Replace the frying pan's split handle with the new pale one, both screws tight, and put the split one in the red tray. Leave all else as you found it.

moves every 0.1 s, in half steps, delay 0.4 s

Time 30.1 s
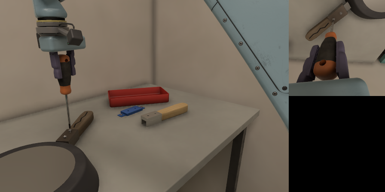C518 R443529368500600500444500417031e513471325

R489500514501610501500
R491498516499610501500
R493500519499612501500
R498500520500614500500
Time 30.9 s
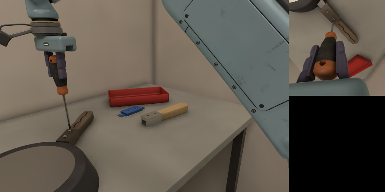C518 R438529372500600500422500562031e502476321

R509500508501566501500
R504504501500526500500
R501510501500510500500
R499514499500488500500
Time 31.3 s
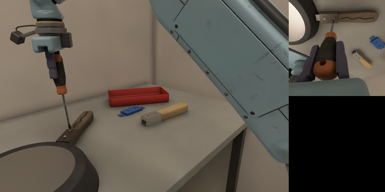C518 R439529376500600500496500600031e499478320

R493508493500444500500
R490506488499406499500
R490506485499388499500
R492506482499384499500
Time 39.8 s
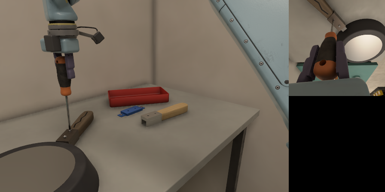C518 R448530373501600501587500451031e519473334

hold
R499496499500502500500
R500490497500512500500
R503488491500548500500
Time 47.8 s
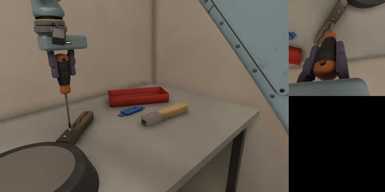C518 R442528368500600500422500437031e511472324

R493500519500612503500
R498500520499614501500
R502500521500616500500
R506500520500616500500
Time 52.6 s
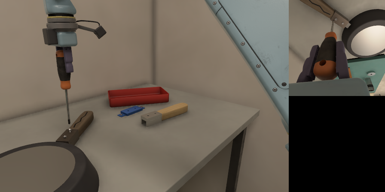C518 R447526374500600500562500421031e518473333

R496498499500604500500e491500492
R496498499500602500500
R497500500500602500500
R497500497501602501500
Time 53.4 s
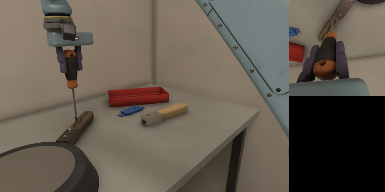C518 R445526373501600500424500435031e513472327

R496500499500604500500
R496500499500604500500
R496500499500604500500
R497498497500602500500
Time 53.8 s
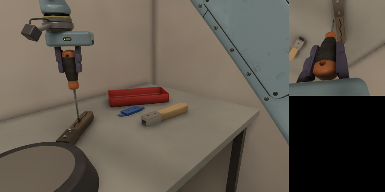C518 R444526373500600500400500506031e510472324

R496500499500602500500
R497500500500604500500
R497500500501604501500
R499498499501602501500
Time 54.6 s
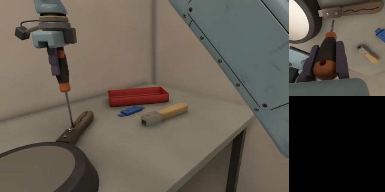C518 R443526372500600500504500600031e503474317

R500500500500556500500
R500498500500538500500
R499500499500518500500
hold
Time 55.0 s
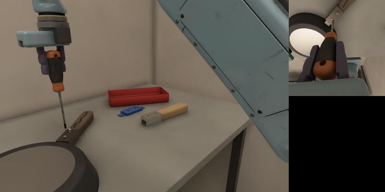C518 R442526372500600500566500575031e500475314

hold
hold
R507506490
R512512481
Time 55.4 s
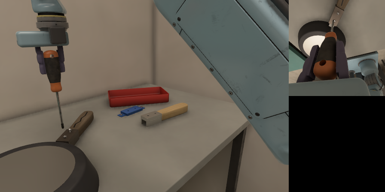C518 R442526372500600500582500558031e499476313

R508514486
R501514496
R500512500
R501510499
R500510500
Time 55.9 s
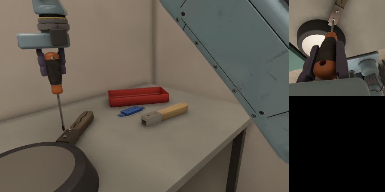C518 R443527370500600500581500558031e500474311

R499510501500492500500
R492506500500454500500
R484506499500414500500
R481506496500394500500
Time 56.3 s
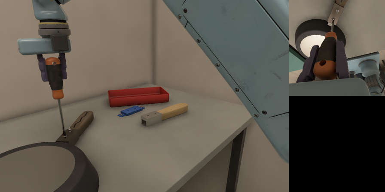C518 R443530369500600500581500558031e500474310

R483506495500388500500
R484508491499386499500
R486506489499388499500
R490506485501388499500
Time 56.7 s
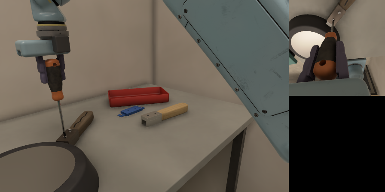C518 R442530369500600500558500581031e501474312

R494506483501388499500
R495506487500416500500
R498506496499462499500
hold
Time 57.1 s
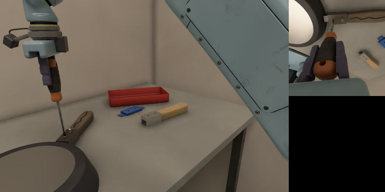C518 R438531368500600500479500598031e502474316

hold
R500506494501456499500
R502506486501410499500
R507506484500390500500
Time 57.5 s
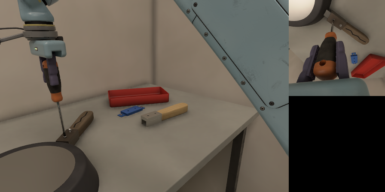C518 R437531365500600500429500570031e504474317

R508506486500390500500
R511506488501390499500
R512506490501390499500
R514506494501388499500e527490518
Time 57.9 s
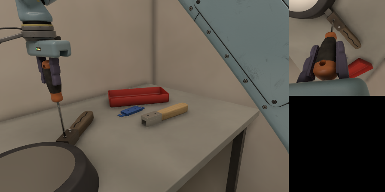C518 R437531363500600500410500543031e505473318

R517506497501390499500
R517506502500392500500
R516506504500394500500
R514506508500394500500
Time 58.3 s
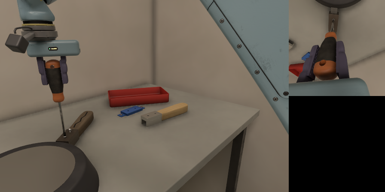C518 R440531360500600500407500464031e510470319

R513506510501394501500
R512506511501394501500
R509506514501394501500
R506506517500394500500
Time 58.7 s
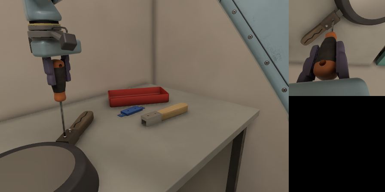C518 R444531360501600499461500408031e515469323

R501506517499398501500
R498506517499398501500
R496506516499398501500
R493506516499400501500
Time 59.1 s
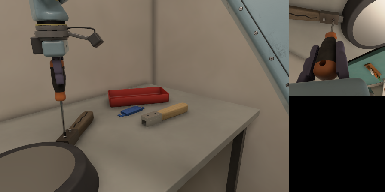C518 R446531362501600500537500407031e519469327

R490506513499400501500
R489506512499408501500
R493508507499446501500
hold
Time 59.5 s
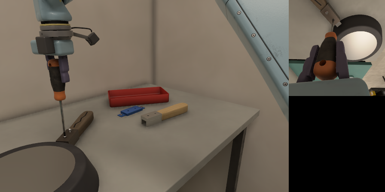C518 R447530366501600500591499458031e520471331

hold
R497506500
R500498500499504501500
R501490499499514501500
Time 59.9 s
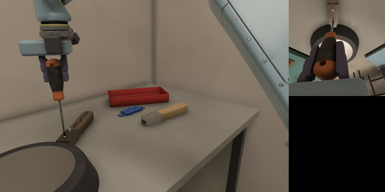C518 R445530368500600501599500517031e520473336

R505488494499548501500e504494493
R508492488500582500500e505490486
R508498486500598500500
R505500483500600500500
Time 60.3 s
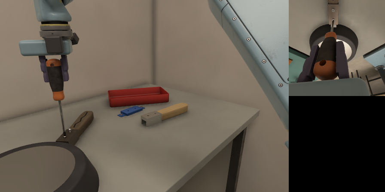C518 R445530368500600500599500517031e520473336

R502500483500600500500
R498500484501600501500
R495498485500600500500
R494498486500600500500
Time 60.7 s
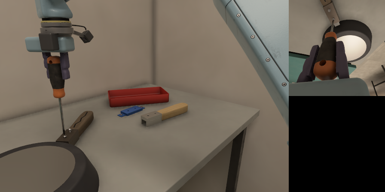C518 R447529366500600500594500466031e521471333

R491500486500602500500
R487500488500604500500
R484500491500604500500
R483500495500606500500
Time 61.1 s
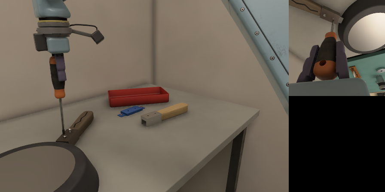C518 R447529363500600500546500411031e520469327

R483500498500604500500
R483500501500608500500
R483500503500610500500
R483500506501608501500
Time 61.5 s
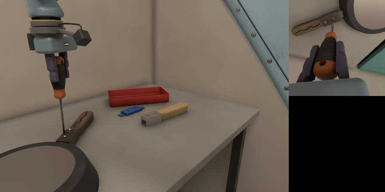C518 R444529360500600500471500404031e516468323

R486500512500608500500
R489498514500610500500
R491500516500612500500
R493500516501610501500
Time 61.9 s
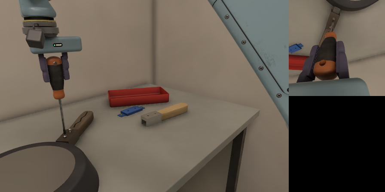C518 R440529360500600500411500455031e511470320

R499500518500610503500e487506499
R502500518499610501500e489506500
R506500520500612500500e489506495
R508500515500606500500
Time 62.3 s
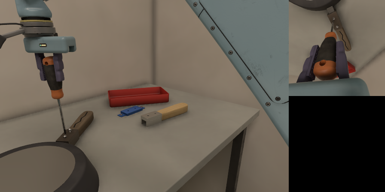C518 R438529363501600500406501535031e506472318

R507500510500572500500
R504502504500534500500
R500508500500512500500
R500514500500498500500
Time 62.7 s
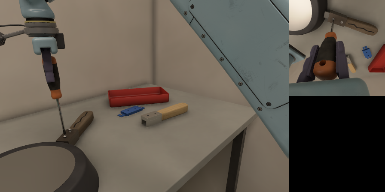C518 R438529367500600500463500593031e503474317

R497512494500458500500
R493504487500414500500
R492504485500392500500
R494504483499386499500
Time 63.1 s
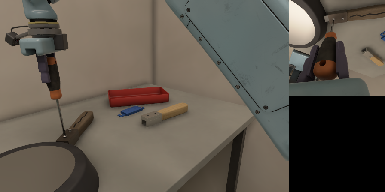C518 R439530368500600500497500600031e502474316

R499504483500386500500
R504504481501386499500
R507504484501384499500
R510504487500384497500
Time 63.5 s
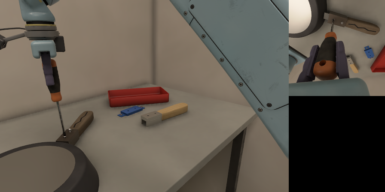C518 R437531366500600500448500585031e503474317

R512504490501386499500
R515504490501390499500
R517504494501388499500
R517504499501390499500
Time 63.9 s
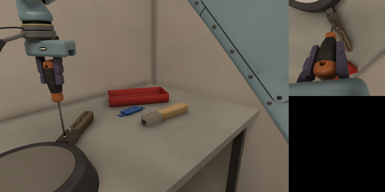C518 R438531362500600500402500518031e507472319

R517504502500390500500
R517504505500392500500e526496522
R516504507501392501500
R514504511501394501500
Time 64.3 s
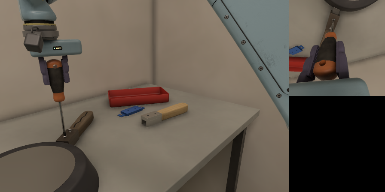C518 R441531360500600500420500441031e512470320

R510504512501398499500
R508504515500394500500
R506506517500398500500
R503506517500396500500
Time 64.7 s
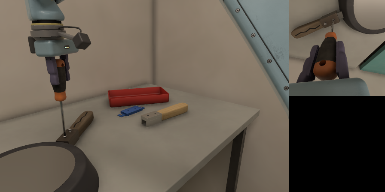C518 R445530361500600499487499401031e518468324

R498506517500396500500
R496506519500396500500
R493506516500398500500
R492506514499400501500
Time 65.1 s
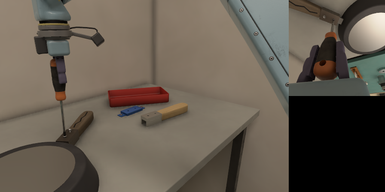C518 R447530364500600500559500420031e520469329

R492506512499422499500
R495506506499462499500
R499506501500490500500
hold
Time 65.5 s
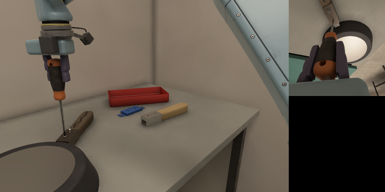C518 R447530367500600501598500483031e521472333

hold
R500496500500502500500
R501488499500512500500
R505488494500548500500e504494493
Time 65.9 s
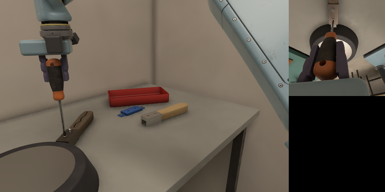C518 R445530368500600500598500518031e520473336

R508494488500582500500
R508500486499596501500
R504500484501600501500
R502500483500600500500
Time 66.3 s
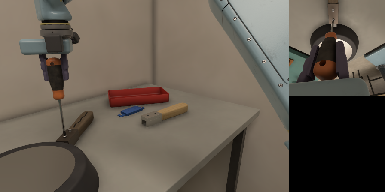C518 R446529368500600500599500514031e521473335

R498498482500602500500
R495498485500598500500
R492500485501600501500
R491500486501600501500
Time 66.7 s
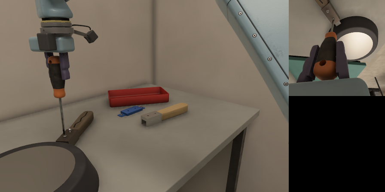C518 R447529366500600500586500449031e521470331

R488498489500602500500
R486500492500604500500
R483500495500604500500
R481500496500606500500
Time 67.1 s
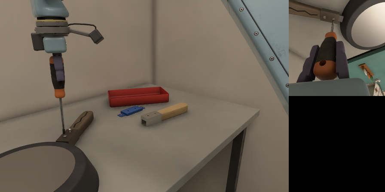C518 R446529362500600500528500404031e519468326

R483500501499606501500
R483500503500608500500
R485498508500610500500
R485500510500612500500
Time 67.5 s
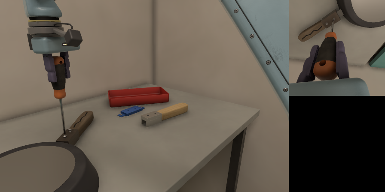C518 R443529360501600500453500412031e515469322

R489500514501610501500e482510499
R491500516501610501500
R495500517499608501500
R498500517499612501500
